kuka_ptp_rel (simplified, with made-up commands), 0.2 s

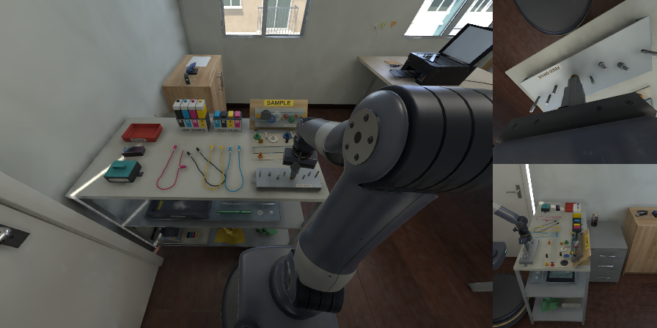R joints 6 17 104 0 59 4, 411 -36 62, 0 1 -100, 19 98 1, 0. Torso joints 423. Base. Head 0 50. Camera 17 153 594, 64 0 -77, 0 -100 0

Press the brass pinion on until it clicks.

PTP_REL {A1 0.00, A2 0.50, A3 0.34, A4 0.00, A5 -0.82, A6 -0.01}
